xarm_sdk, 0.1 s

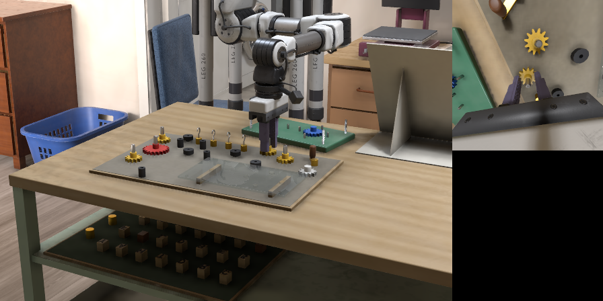R 738 267 32, 0 0 -100, 98 -19 0, 28. Base. Camera 2374 796 604, -88 -34 -32, -36 93 -1
arm.set_servo_cartesian([738.5, 266.6, 32.1, -180.0, -0.2, 79.2])
arm.set_gripper_position(219)
base.move(0.0, 0.0, 0.0)

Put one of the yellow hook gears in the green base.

arm.set_servo_cartesian([739.2, 265.9, 29.1, -179.8, -0.4, 79.1])
arm.set_gripper_position(3)
